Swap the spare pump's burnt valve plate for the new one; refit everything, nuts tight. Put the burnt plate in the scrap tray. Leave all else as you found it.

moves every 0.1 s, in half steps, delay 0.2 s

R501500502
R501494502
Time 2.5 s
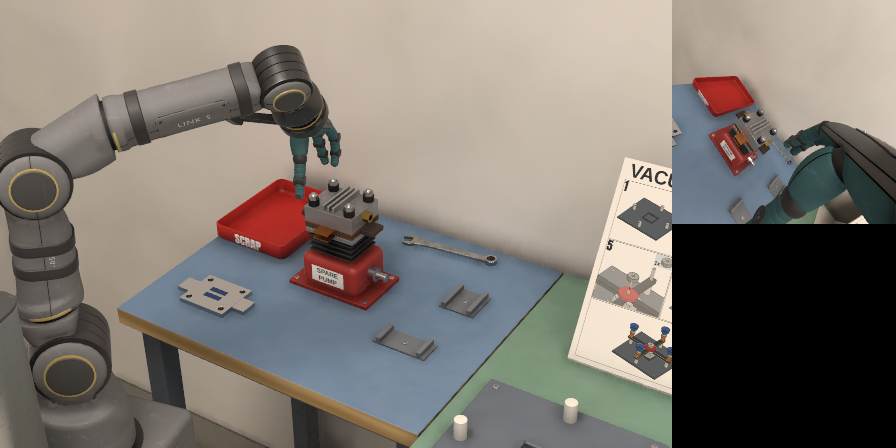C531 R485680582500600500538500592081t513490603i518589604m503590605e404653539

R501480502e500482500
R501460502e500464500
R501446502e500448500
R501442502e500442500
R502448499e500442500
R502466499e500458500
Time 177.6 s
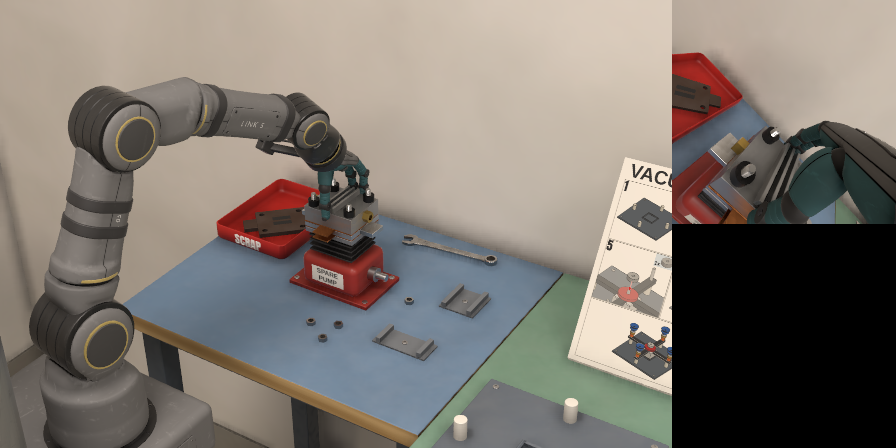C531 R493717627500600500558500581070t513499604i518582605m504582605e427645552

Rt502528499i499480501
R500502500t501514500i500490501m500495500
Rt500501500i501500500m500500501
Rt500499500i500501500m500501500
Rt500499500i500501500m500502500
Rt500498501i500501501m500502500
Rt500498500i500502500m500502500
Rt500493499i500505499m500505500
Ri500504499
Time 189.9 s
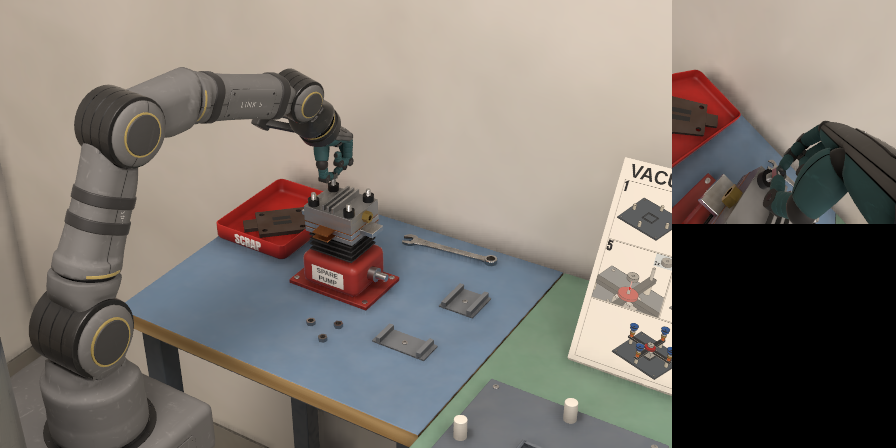C531 R491712637500600500558500582003t515527590i516549592m505537555e428647557

R502510499
R500510500
R502508499t501503499i500496497m500500499
hold
hold
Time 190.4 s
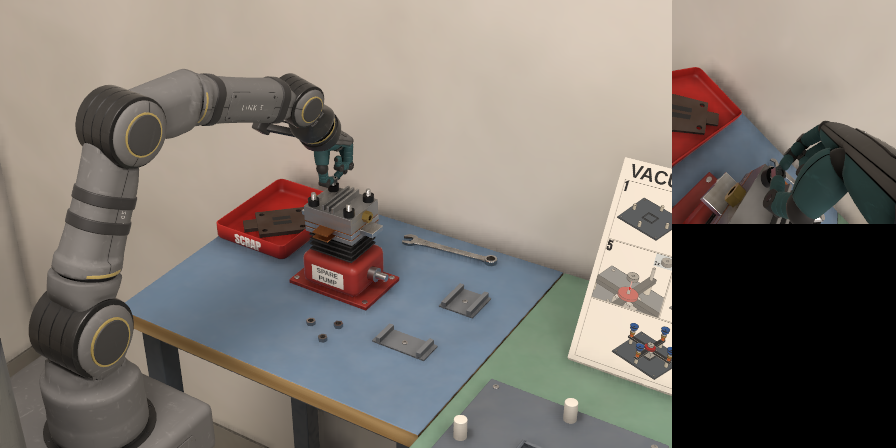C531 R491714637500600500558500582004t515527591i516548592m505537555e428648558

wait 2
Rt500502500i500498500
Rt499500500i500500501
Rt500499500i500501500
Rt500498500i500502500
Rt500498500i500502499
Rt500497500i500503499
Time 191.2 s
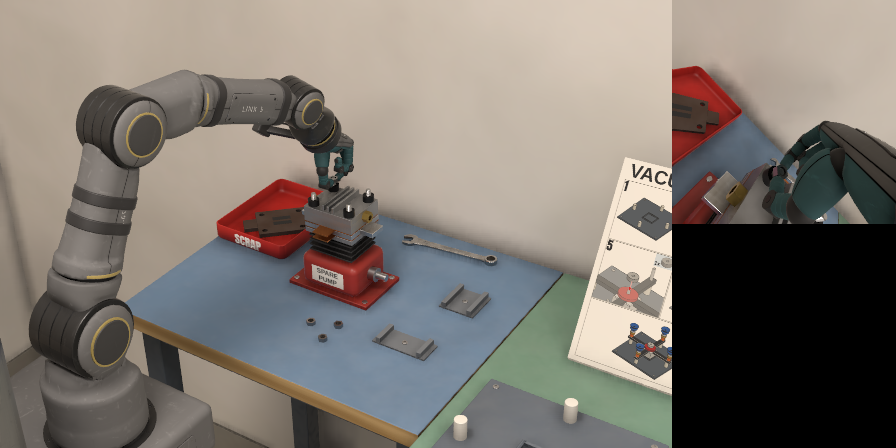C531 R491715637500600500558500582005t515525591i515549591m505537554e428648558

Rt500496500i499506500m500499503
Rt500498500m500500505
Ri499504501m500499506
Rm500500505
Rm500500504
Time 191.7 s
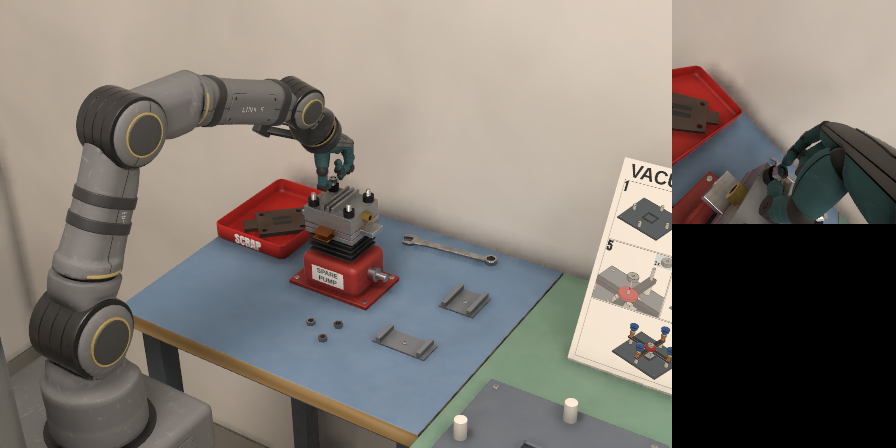C531 R491715637500600500558500582012t515521591i515555591m505537557e428648558

Ri500501500
R501498502
hold
R500492500
R500482500
R502470499
R502462499
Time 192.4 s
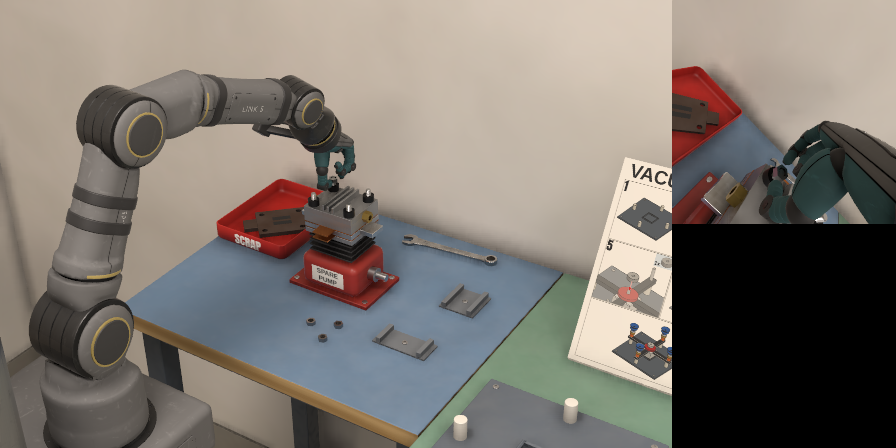C531 R491715637500600500558500582013t515522591i514557591m505536562e428648558

R502460479500496500500
R501462449500492500500
R501466414500488500500
R501472385500484500500
R501482370500480500500
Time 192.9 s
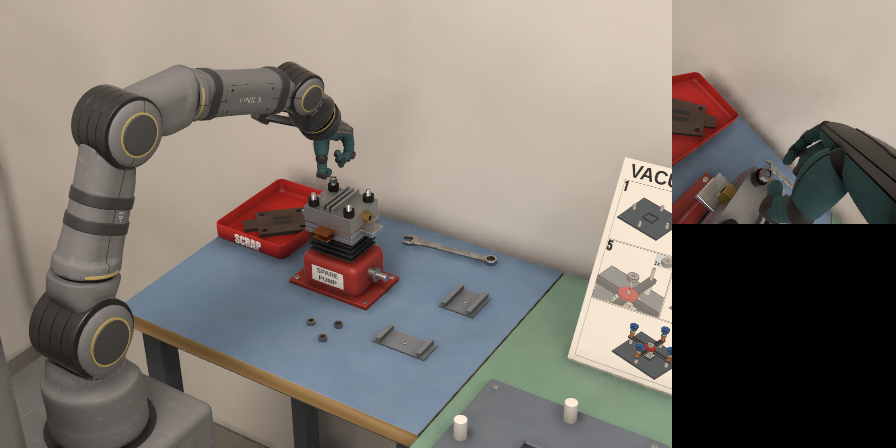C531 R491708635500600500557500582013t515522591i514557591m505537562e427646555

R502494363500478500500
R501522377501476502500
R501562401499476503500
R502600431499476503500
R503624453498478501500
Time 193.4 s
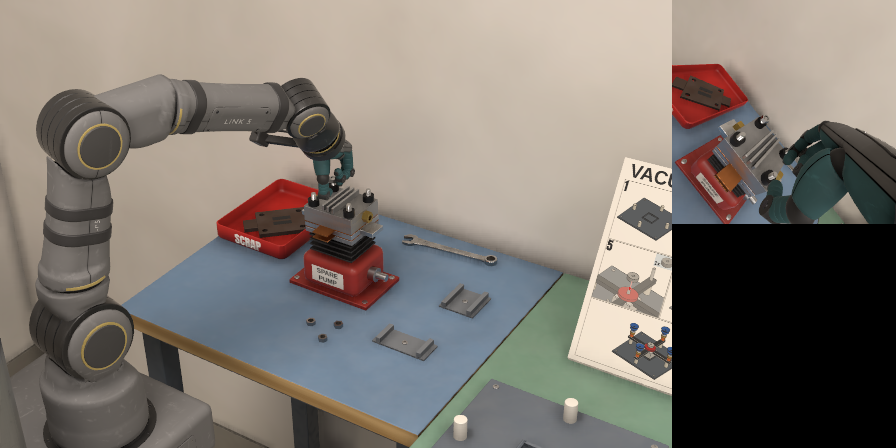C531 R491705611501600500546499589013t515522591i514557591m505536562e419642542

R501636464500480500500
R501638469500480500500
R501632473500480500500
R501620478499482498500
R501602482499486498500
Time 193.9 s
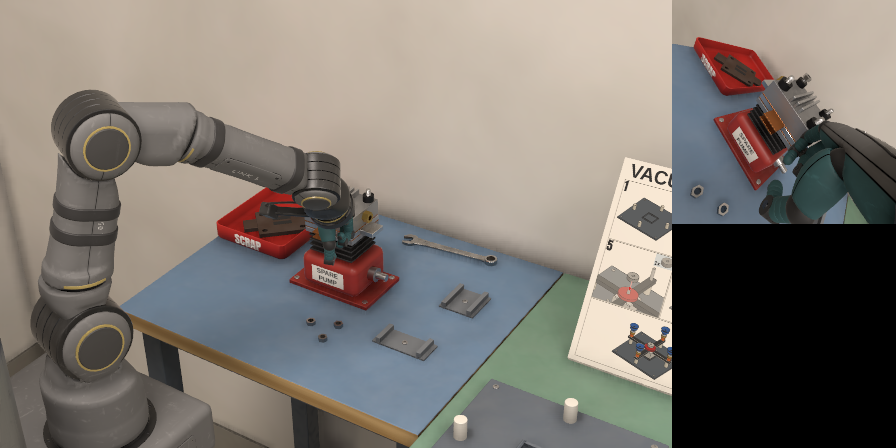C531 R491728600500600501532500595013t515522591i514557591m505537562e424643544

R500578489
R501554493
R501530497500498500500
hold
hold
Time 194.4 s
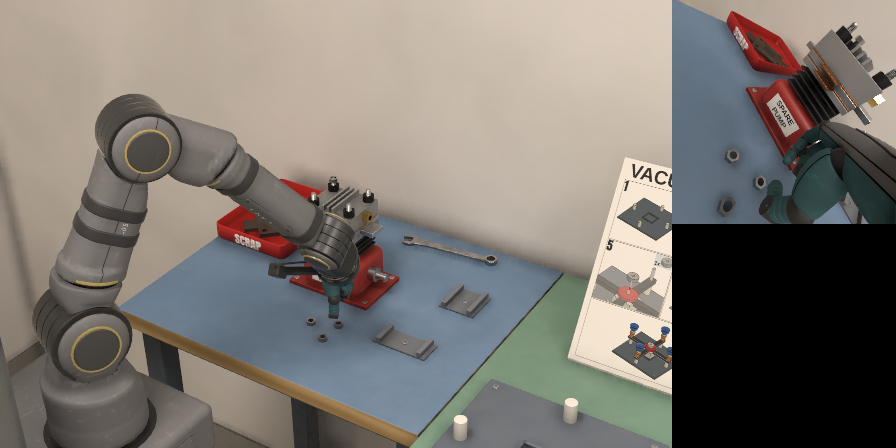C531 R491747597500600500523500597013t515522591i514557591m505537562e435647549

hold
hold
R500502500500496500500
R500506500500490500500
R500510500500486500500
R501514502
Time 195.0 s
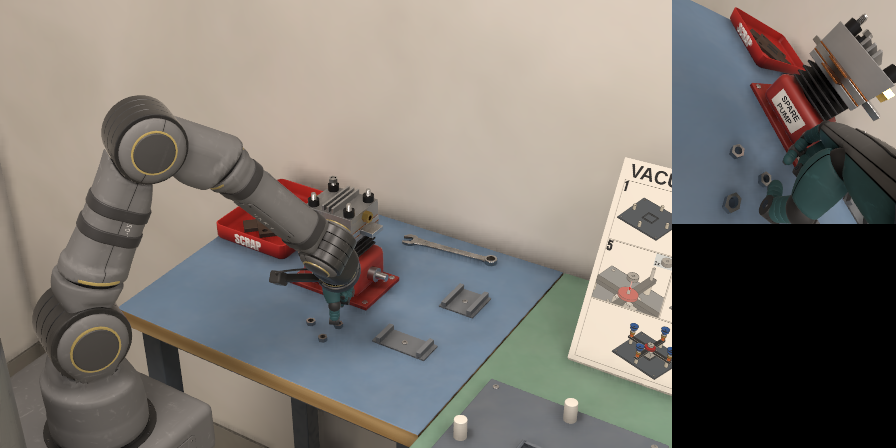C531 R491749597500600500522500598013t515522591i514557591m505537562e436648549

R500516500
R500516500
R500516500
R500516500
R501514502
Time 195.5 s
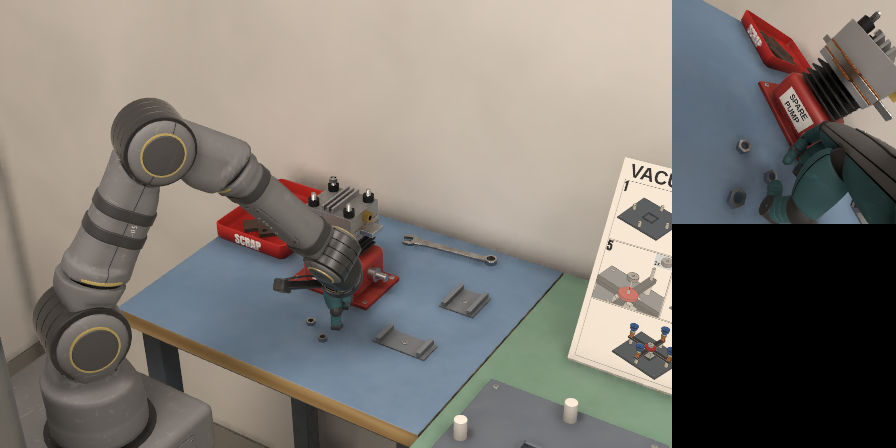C531 R491752597500600500516500599013t515522591i514557591m505537562e438649550

R500514500
R500512500
R500512500
R500510500
R501508502
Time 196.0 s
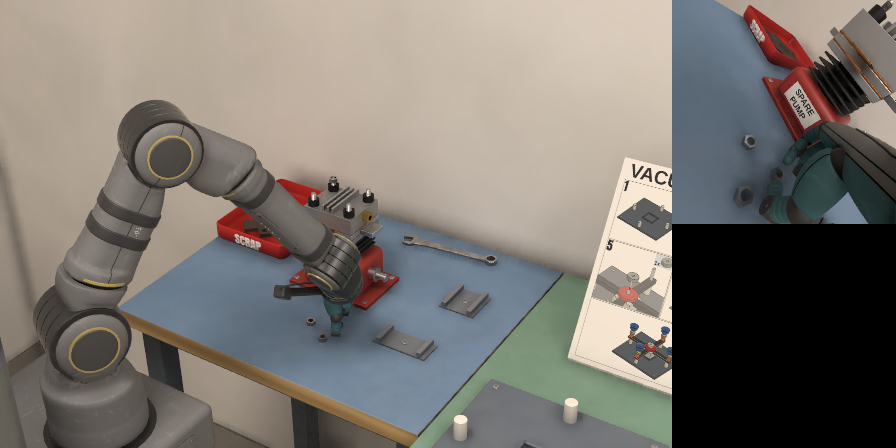C531 R491754597500600500517500599013t515522591i514557591m505537562e440650551

R503506501
R500500500
Rt499500500i500500501
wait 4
Rt501501500i500499500
R503500501t501505500i501495500
Ri500495500
Ri500495500
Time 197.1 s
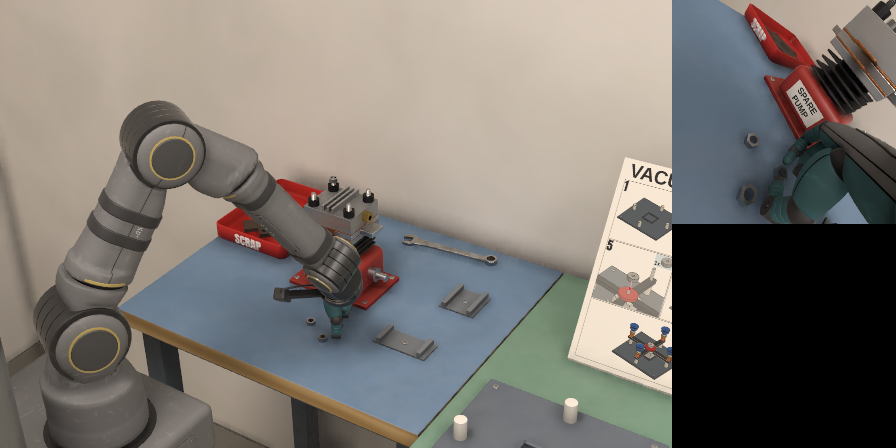C531 R491755597500600500517500599012t514522590i514557591m505537562e441651551

Ri500495500
R500500500t500501500i501495500
Rt500502500i501495500
Rt500499499i500499499
R500502500t500502498i500498498m500500498
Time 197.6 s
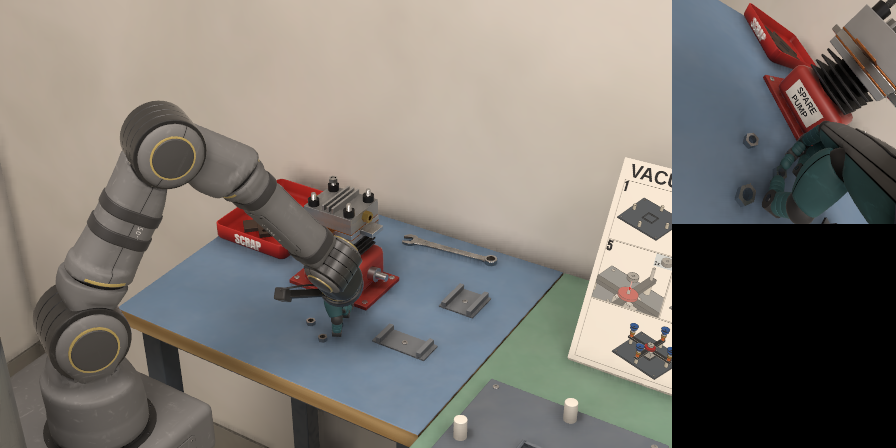C531 R491755597500600500517500599004t515526591i515550592m505536562e441651551

Rm500500497
Rt500504499i500497499
Rm500500497
R500502500m500500497
Ri501496499
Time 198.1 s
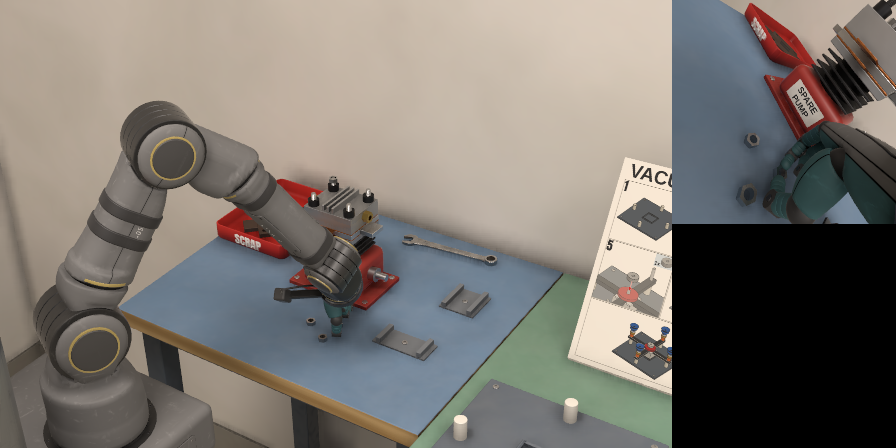C531 R491755597500600500517500599004t515527590i515549591m505537559e441651551

Rm500500497
hold
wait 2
R500492500
R500480500
R500452500500504500500
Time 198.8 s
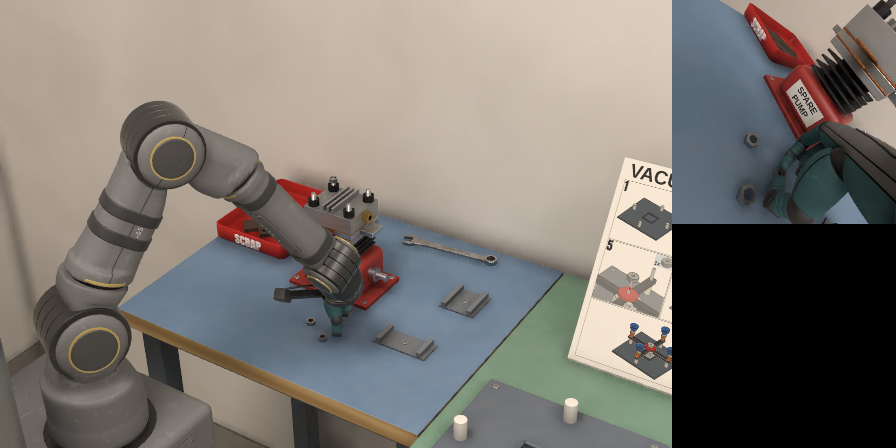C531 R491755597500600500517500599003t515527590i516549591m505537555e441651551

R502424499500510500500
R501394502500516500500
R502372499498520501500
R501360502498522501500
R502354499500524500500
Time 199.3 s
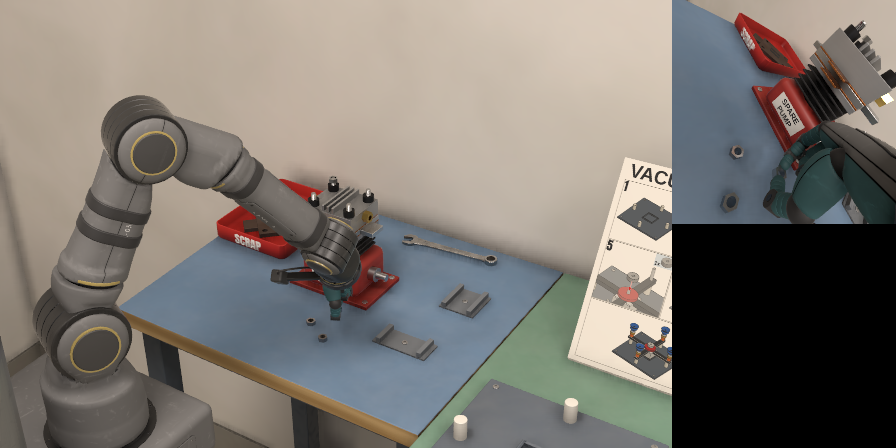C531 R491746597500600500521500598003t515527590i516548592m505537555e435647548

R502354505500526500500t501504498m500501499
R507358515500526500500
R521388547501528502500
R537422582501528502500
R549460614501528502500
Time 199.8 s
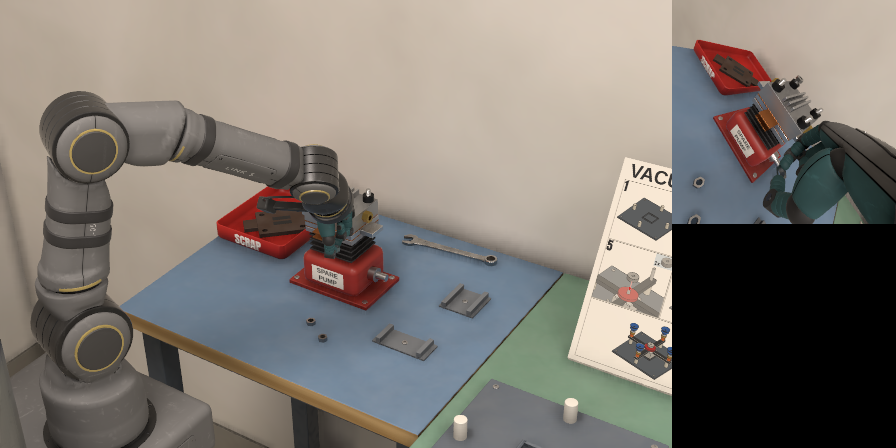C531 R491718597500600500536500593004t515527590i516549592m505537554e419642540

R556484628500526500500
R552498626500524500500
R546508613502520499500
R535518583502514499500
R522526554502510499500
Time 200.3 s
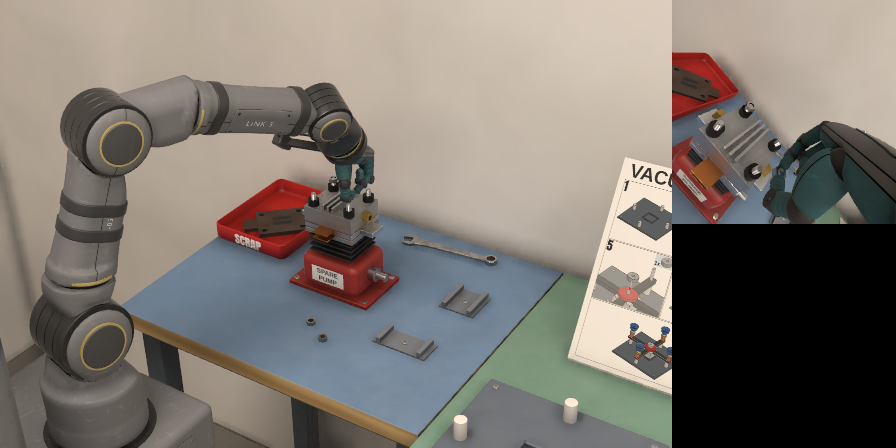C531 R500708617499600499552501586004t515527590i516549592m505538554e427645549

R512524526
hold
hold
hold
hold
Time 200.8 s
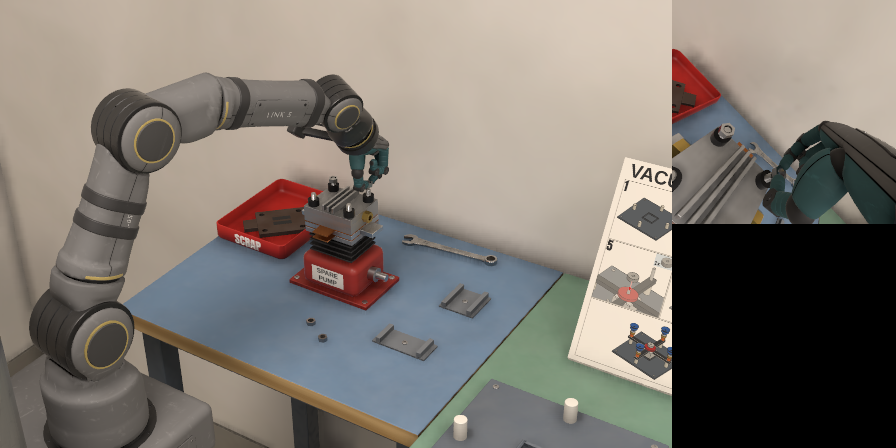C531 R505711628500600500558500582004t515527590i516549592m505538554e432649557

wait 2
R502502499
R502506499499498498500
R500510500t501503499i500496498
R500510500
R500510500
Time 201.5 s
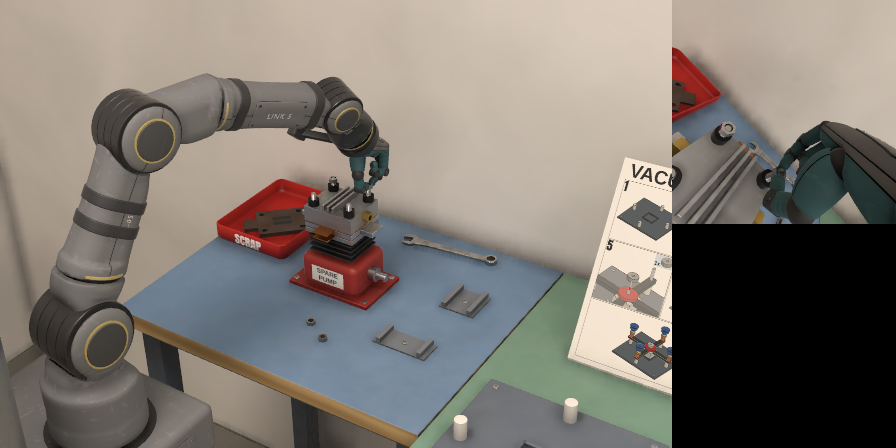C531 R505712628500600500557500582004t515527590i516549592m505538554e433649557

R501510502
R500510500
R500508500
hold
hold
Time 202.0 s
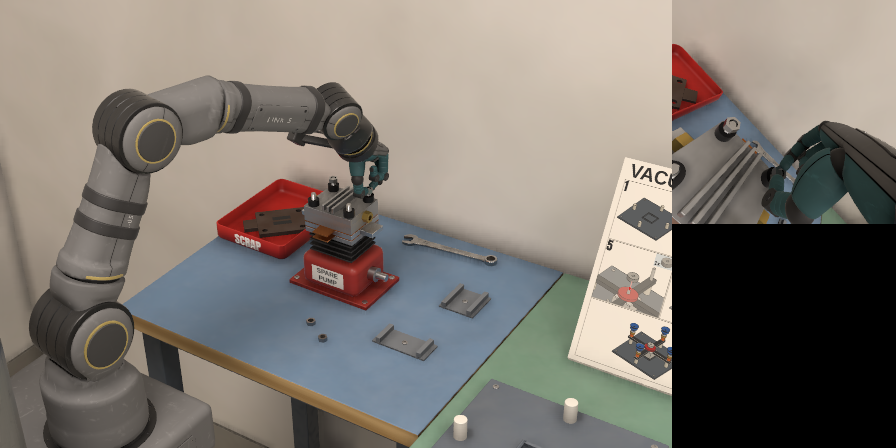C531 R505714628501600500557500582004t516526590i515548591m505538554e433649557

R500500500
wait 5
Rt500502500i500498499
R503498501t500501500i500499500
Rt500499500i500501500
Rt500498500i500502500
Rt500498500i500503500
Rt500497500i500503500
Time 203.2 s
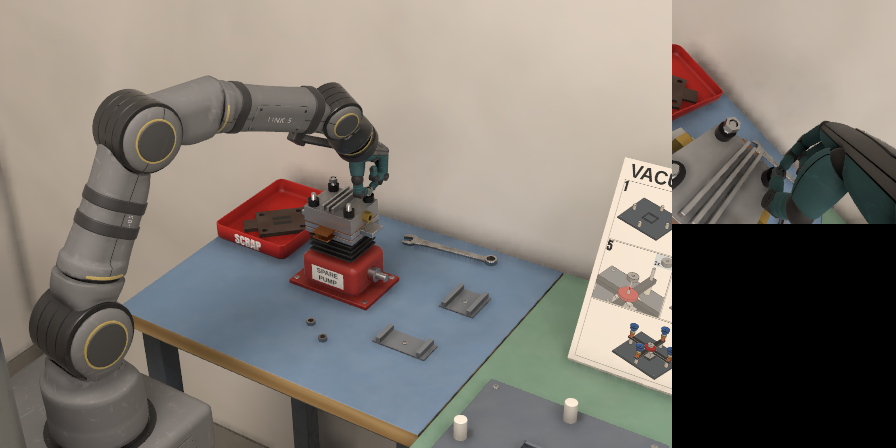C531 R505714628501600500557500582005t516525590i515549592m505538554e433649557

R500500500t499494501i499506500m500499503
Rt499496500m500500505
Rt499500500i499504500m500499506
Rm500500505
hold
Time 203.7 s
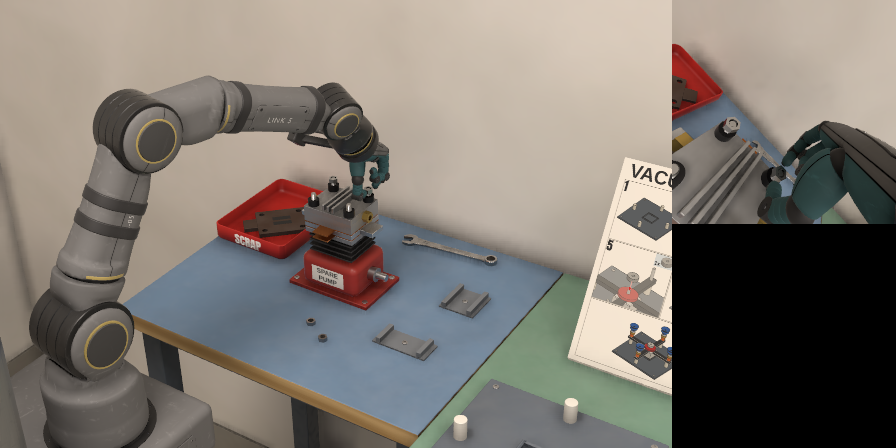C531 R505714628501600500557500582014t515520591i514555592m505537557e433649557

Rm500500502
hold
R502498499m500500501
R502494499
R502482499
R499470498
R496460495
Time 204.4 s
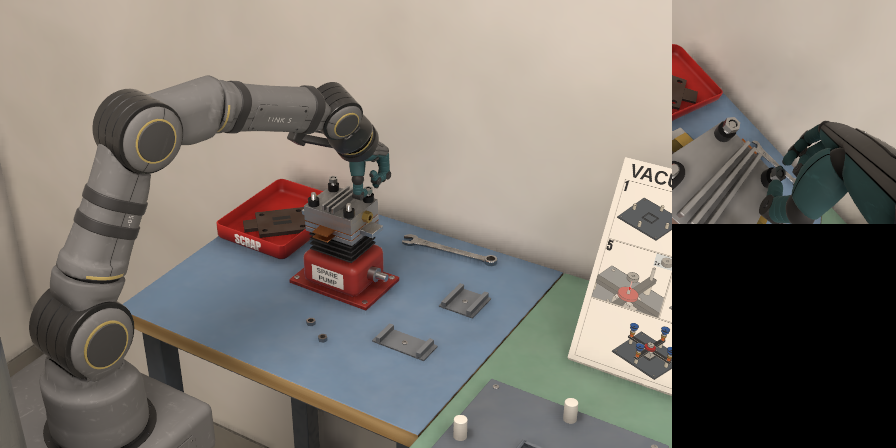C531 R505714628501600500557500582012t515522591i514557592m505537562e433649557

R484456479500496500500
R460460450500490500500
R436468421500484500500
R417474399500480500500
R413494394501478502500
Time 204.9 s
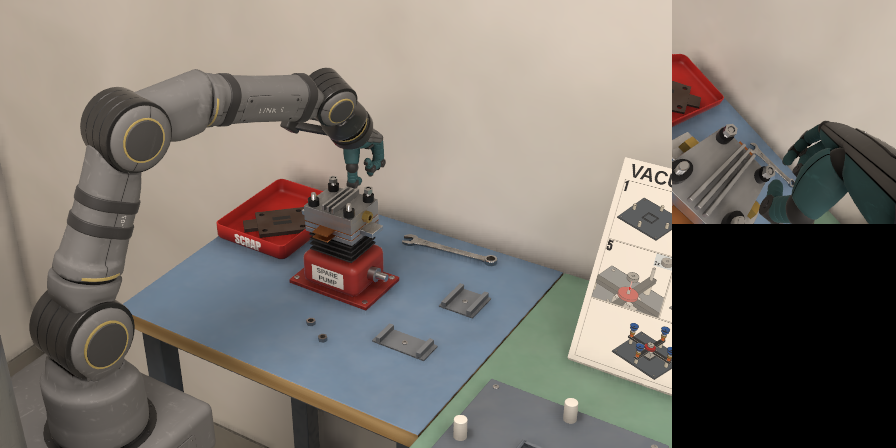C531 R502707624501600500555500584012t515522591i514557592m505537562e430647554

R419530403499474503500
R435574420499474503500
R453612444498474501500
R470636463498474501500
R480648474498476501500
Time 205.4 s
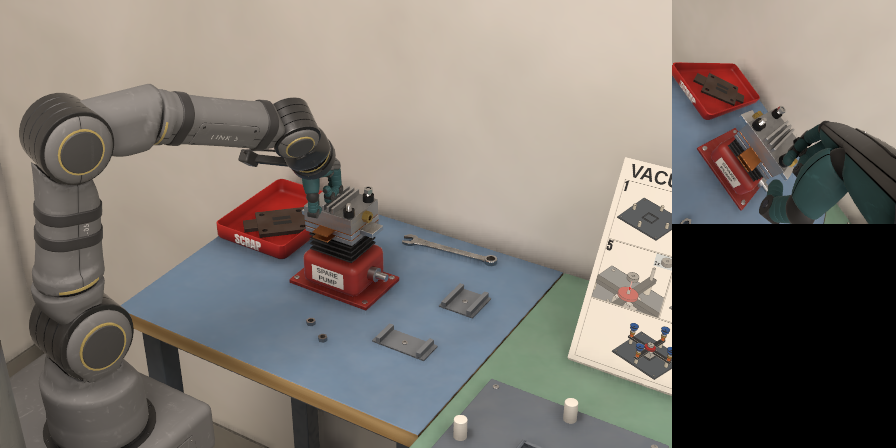C531 R486710606501600501541499591012t515522591i514557592m505537562e416642539

R484646479498478501500
R486636480500480500500
R490618483500484500500
R492594488500488500500
R497566493
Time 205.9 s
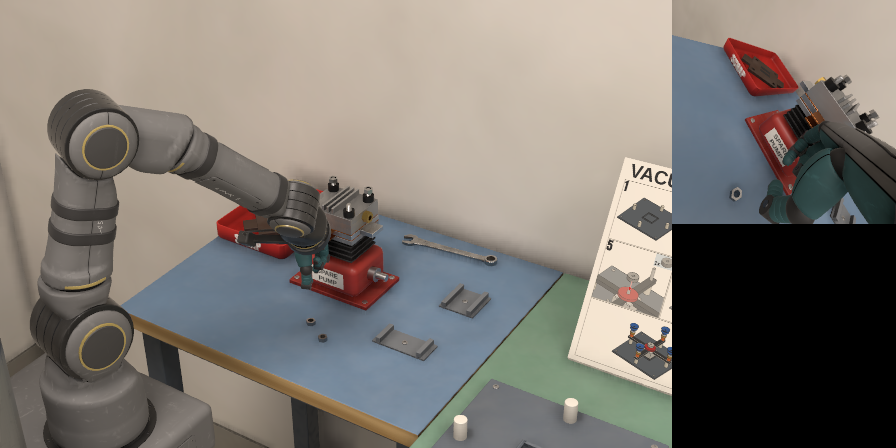C531 R482738601500600500526500596012t515522591i514557592m505537562e422643544

hold
hold
R500504500
hold
hold
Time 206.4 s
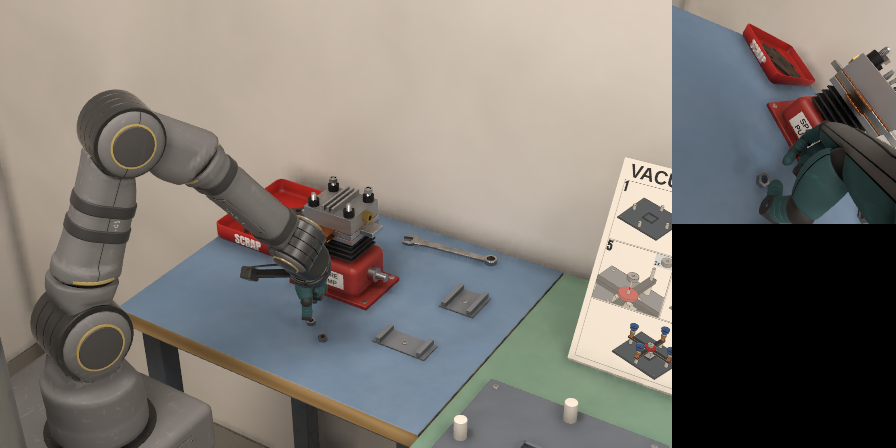C531 R481748599500600500523500597012t515522591i514557592m505537562e430645548

hold
R500504500500496500500
R497508499500494500500
R497512499500494500500
R500514500
R500516500
R502516499
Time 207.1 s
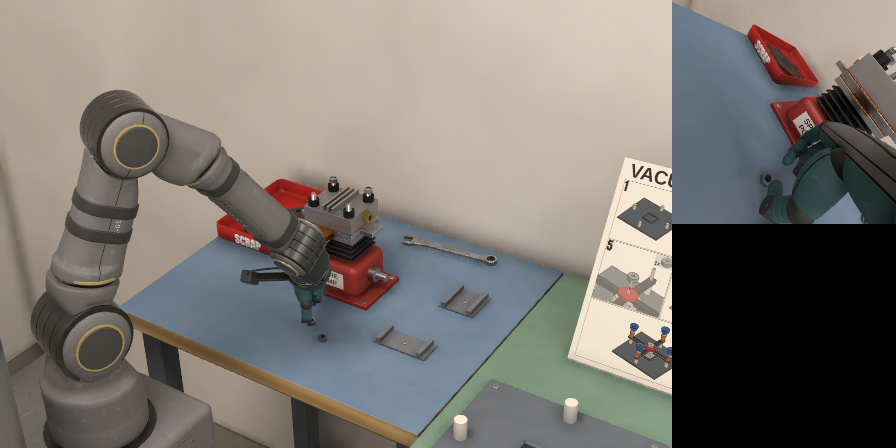C531 R480750599500600500520500598012t515522591i514557592m505537562e430646549

R502516499
R502516499
R500514500
R500514500
R500512500
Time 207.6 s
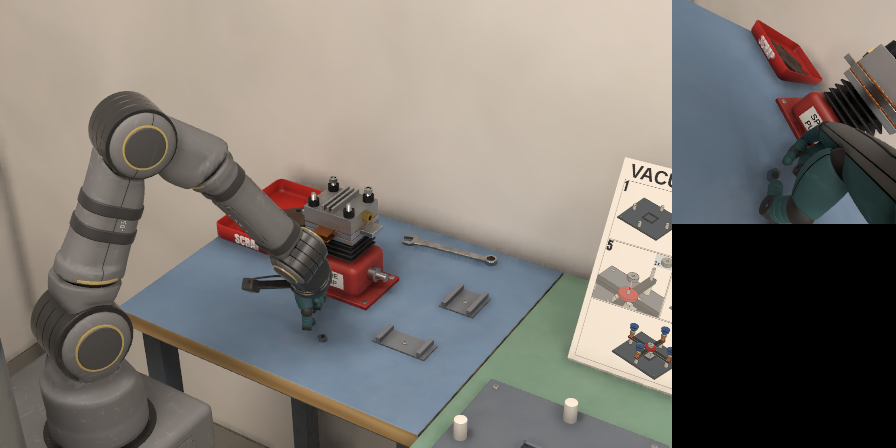C531 R481753599500600500520500598012t515522591i514557592m505537562e433647550

R500512500
R501510502
R501508502
hold
R500500500
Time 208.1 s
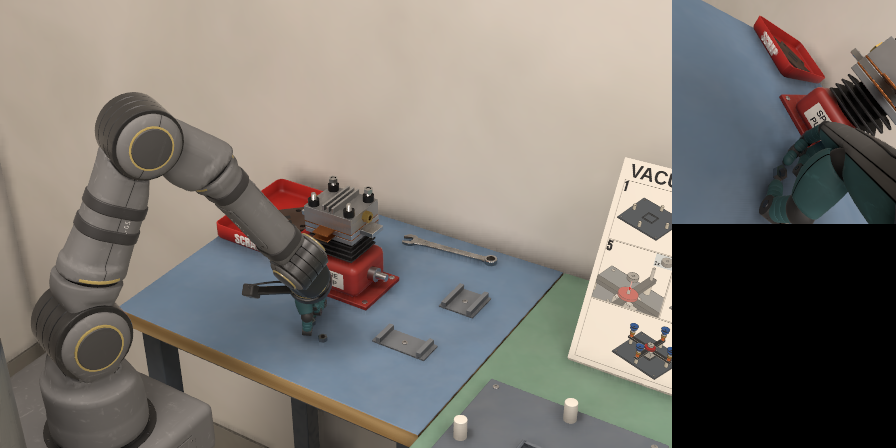C531 R481755599500600500520500598012t515522591i514556591m505537562e434648551

Ri500501501
Rt499500500
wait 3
Rt501501500i500500501
Rt501505500i501495500
hold
Ri500495500
Ri500495500
Ri500496500
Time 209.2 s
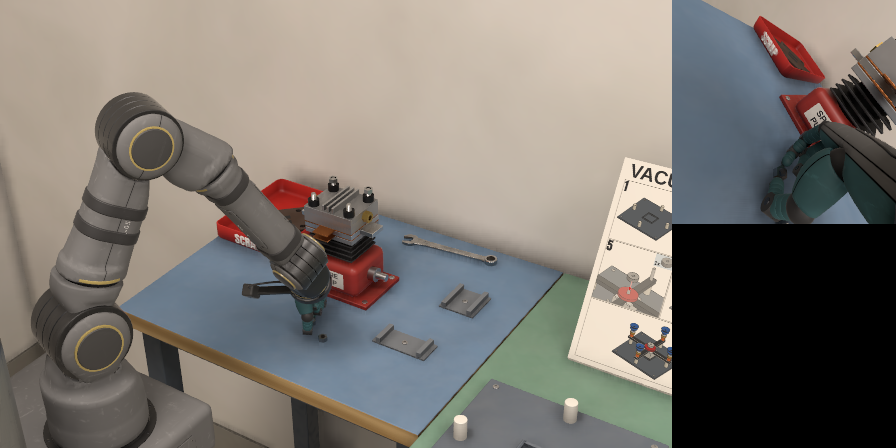C531 R480755599500600500520500598007t515525591i515553591m505537562e434648551

Rt500498500i500500501
Rt500500499i500499499m500500499
Rt500502498i500498498m500500497
hold
Rt500503499i500496499m500500497
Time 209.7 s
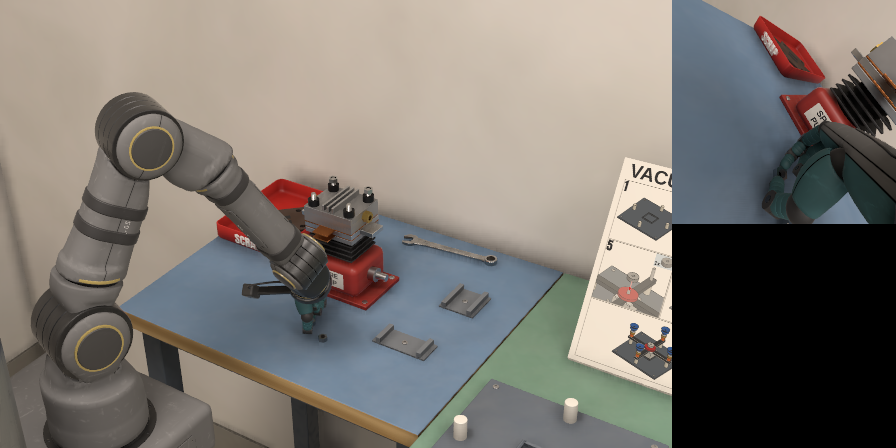C531 R480755599500600500520500598005t515526591i515550592m505537562e434648551

R502502499m500500497
hold
R500504500t500503499m500500497
Rt500504499
Rm500500498
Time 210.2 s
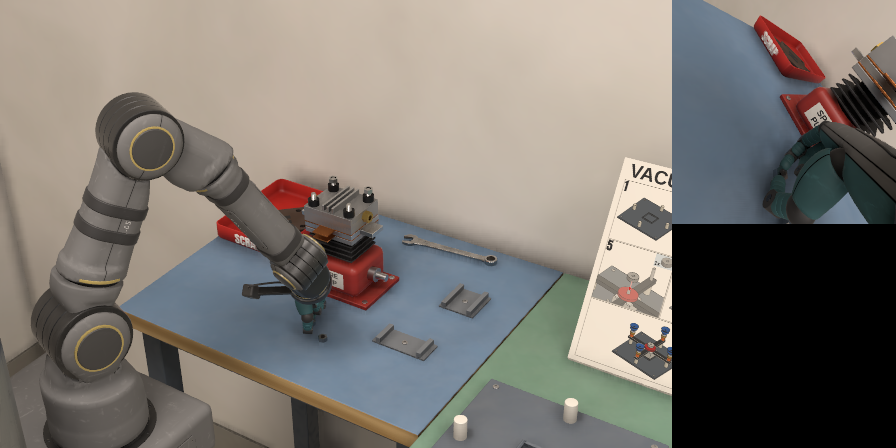C531 R481755599500600500520500598004t515527590i515549591m505537557e434648551

R500502500m500501498
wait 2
R500492500
R501480502
R502452504500504500500
R501424508500510500500
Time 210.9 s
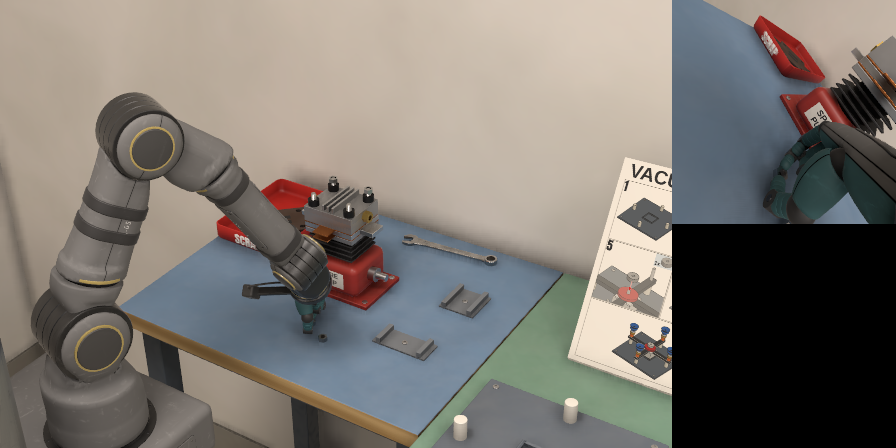C531 R480755599500600500520500598004t515527590i515549591m505538554e434648551

R503394512500516500500
R502374514500522500500
R503360516500524500500
R504354518500526500500
R504352523498528501500
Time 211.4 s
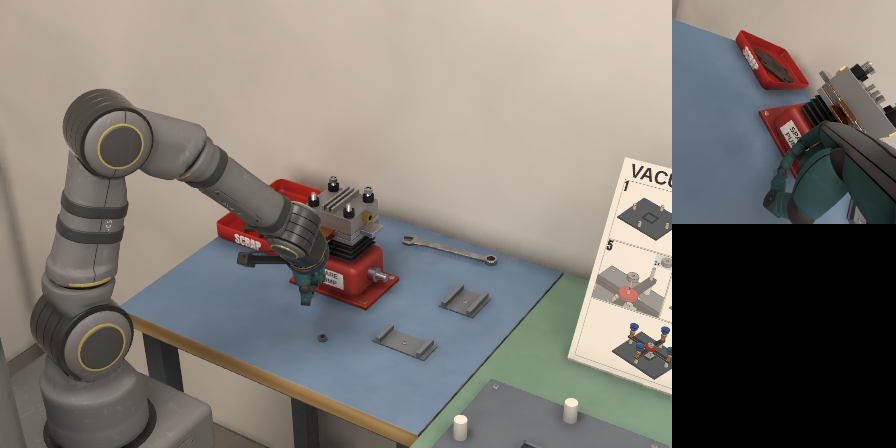C531 R481741601500600500526500597004t514527590i515549591m505538554e424643545

R505360531498530501500
R507388560498532501500
R511424592500532500500
R513462612500528500500
R512490613503524501500
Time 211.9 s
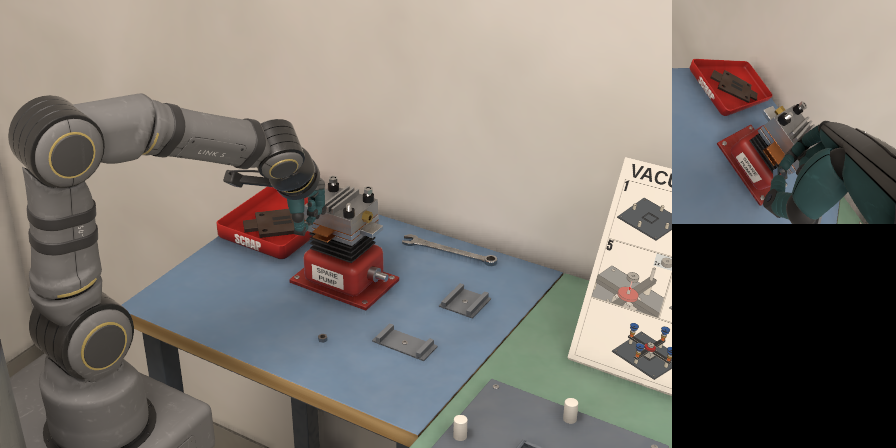C531 R481713606500600500543500590004t514527590i515549592m505538554e413641537

R509510588503516501500
R506522557503510501500
R502522530
hold
hold
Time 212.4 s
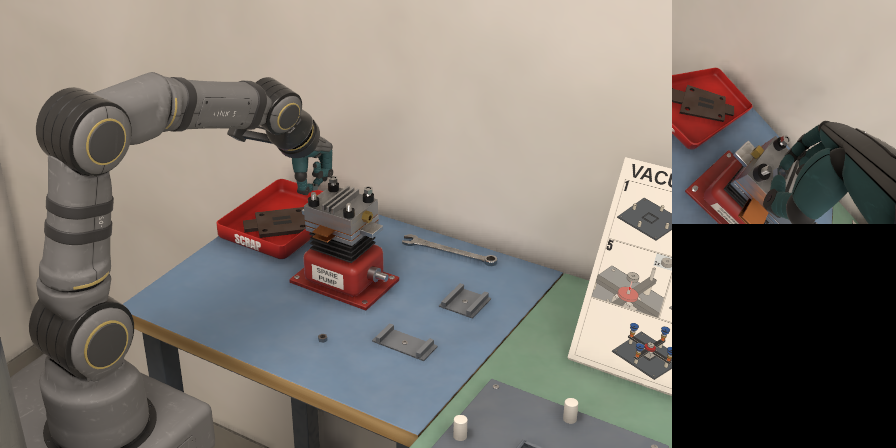C531 R483710625500600500556500583004t514527590i515549592m505538554e420643546

hold
hold
R502500499
hold
hold
R504500498
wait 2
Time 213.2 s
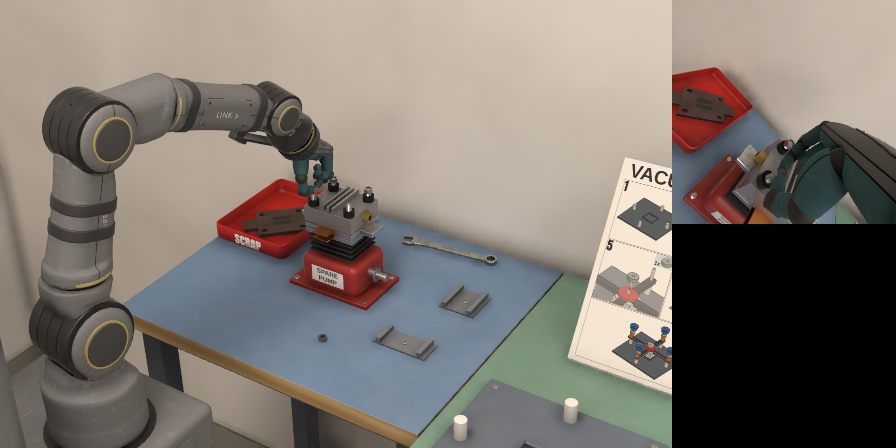C531 R483712626500600500557500582004t514527590i515549592m505538554e421643547

Rt501503499i501496498
hold
hold
R500500500500502500500
R500504500
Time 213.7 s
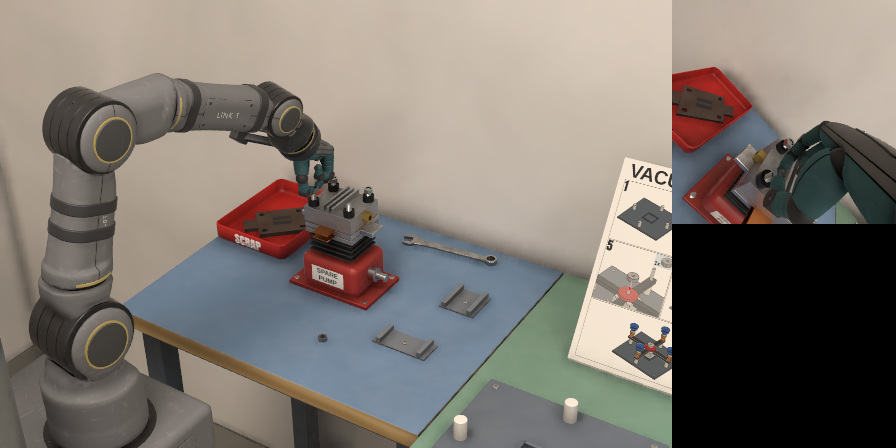C531 R484712626500600500557500582004t515527590i515549591m505538554e421643547

R498506501499502498500
R500508500
R500510500
R500510500
R501510502
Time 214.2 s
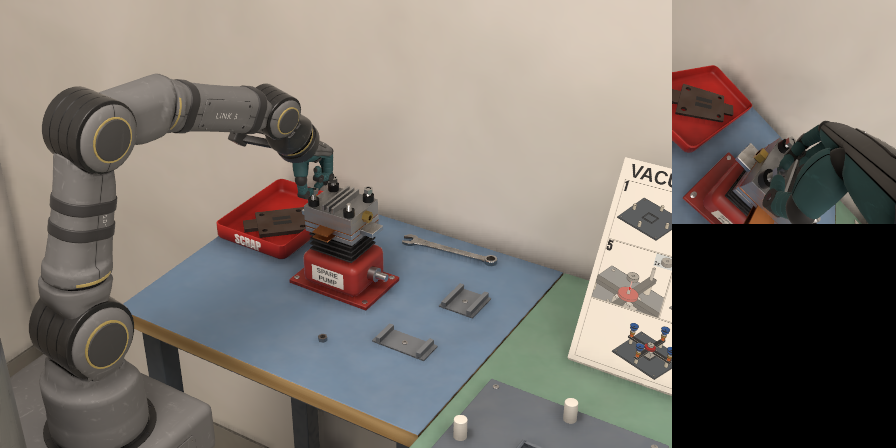C531 R484713626501600500558500582004t515527590i516549591m505538554e421643547

R501510502
R503508501
R502506499
hold
R502500499
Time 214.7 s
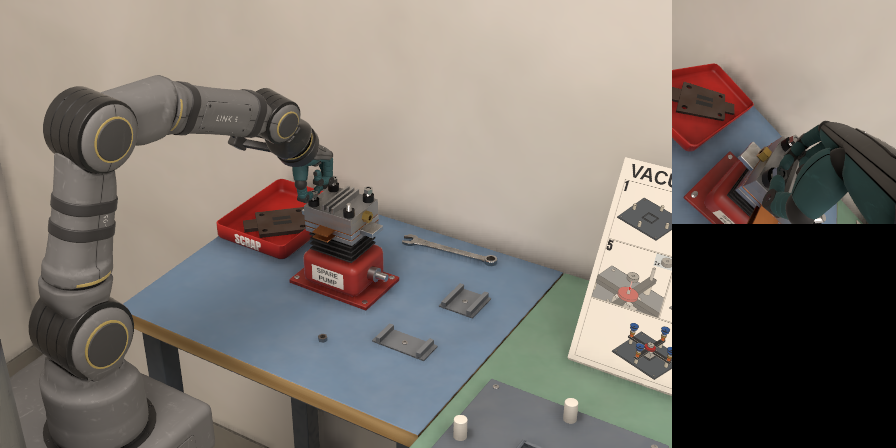C531 R483714626501600500558500582004t515526590i516548591m505538554e421643547

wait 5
Rt500502499i500498499
Rt500501500i500499500
Rt500499500i500501500
Rt500498500i500502500
Rt500497500i500503500
Rt500497500i500503500
Rt499496500i499506500m500499503
Rt499499500m500500505
Ri499504500m500500505
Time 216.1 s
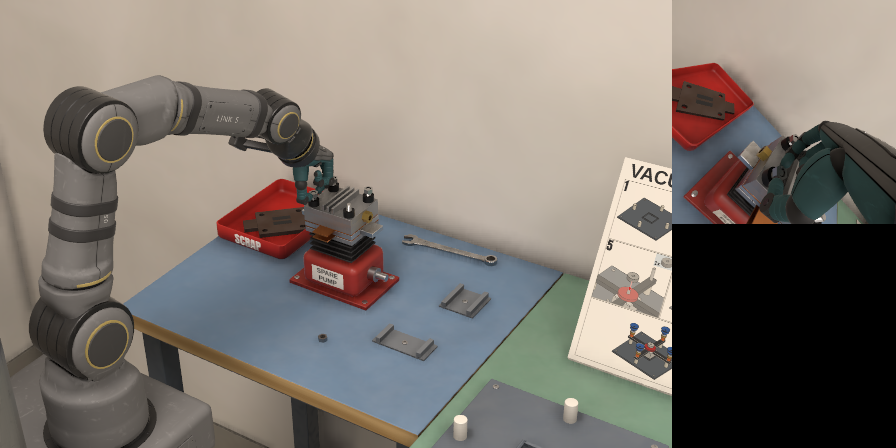C531 R484714626501600500558500582010t515523590i515552591m505538554e421643547

Rm500500505
R500498500m500499504
hold
hold
hold
R503494501
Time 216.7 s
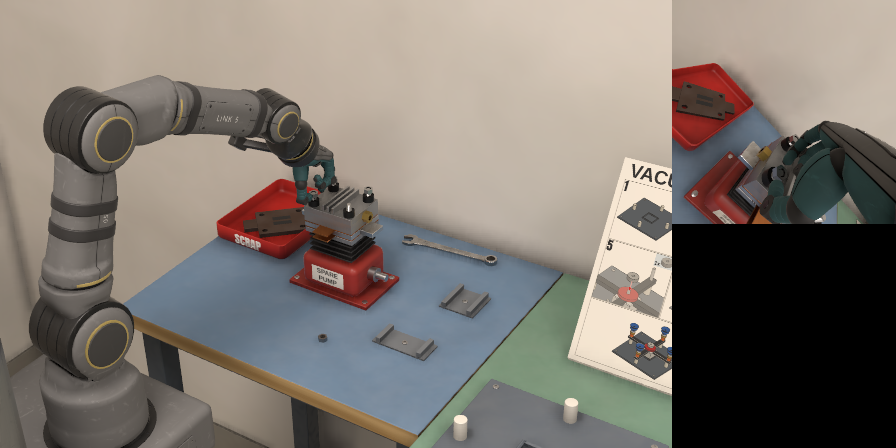C531 R483714626501600500558500582012t514522590i514557591m505536562e421643547

R503482501
R502470499
R501460493
R503462472500494500500
R505472434500488500500
R507500403501480502500
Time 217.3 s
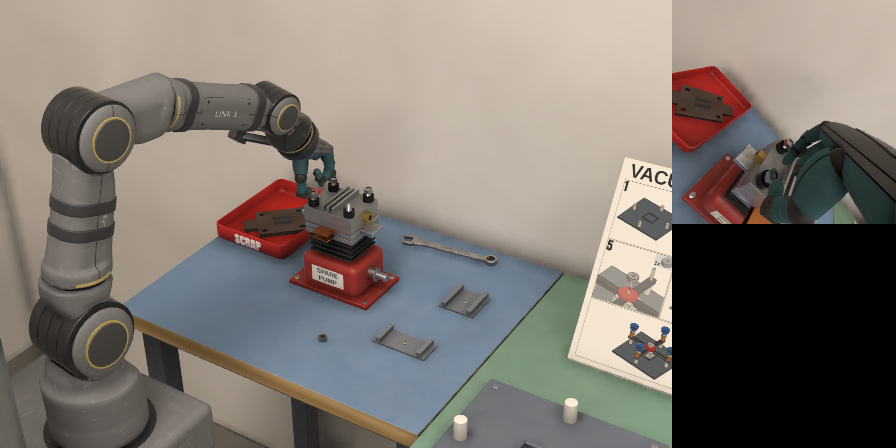C531 R483711626501600500558500582012t514522590i514557591m505536562e420643546

R509538388501474502500
R508576391500470500500
R507606405500470500500
R507622413500470500500
R507630418498472501500
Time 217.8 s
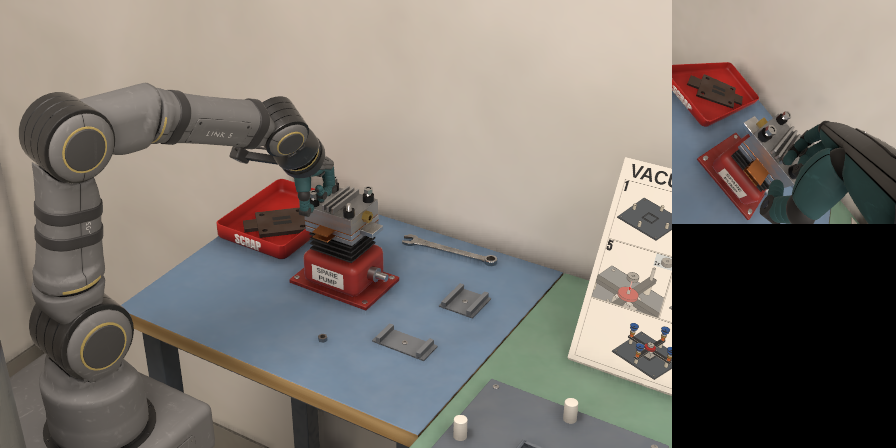C531 R484712610500600500547500588012t514522590i514557591m505536562e416642539

R507628422500472500500
R506620431499474498500
R504604446499480498500
R502584462499486498500
R501560478
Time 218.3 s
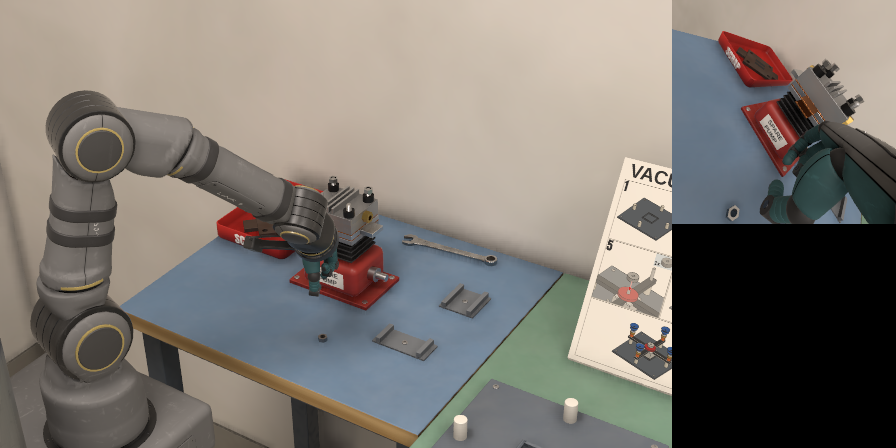C531 R485737593500600501529500596012t514522590i514557591m505536562e423643543

R500536491
R501516497
hold
hold
hold
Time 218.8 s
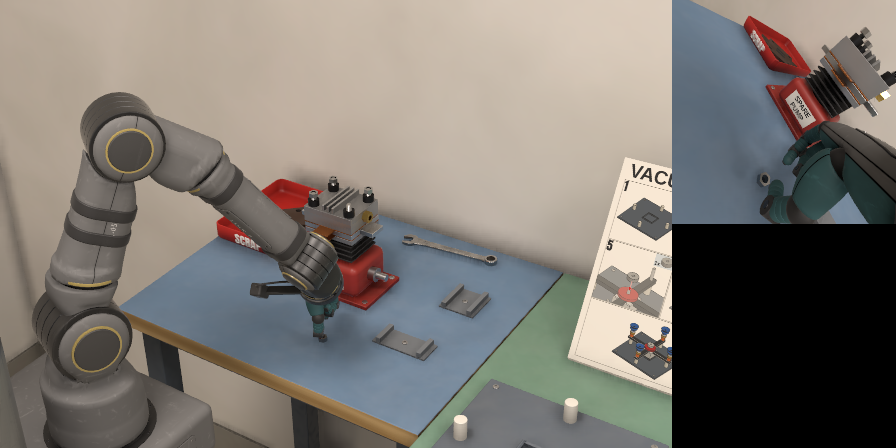C531 R485748589501600500523500597012t514522590i514557591m505536562e431645546

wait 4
R499502503500502500500
R498506501500510500500
R498510501500514500500
R498514501
R500516500
R500516500
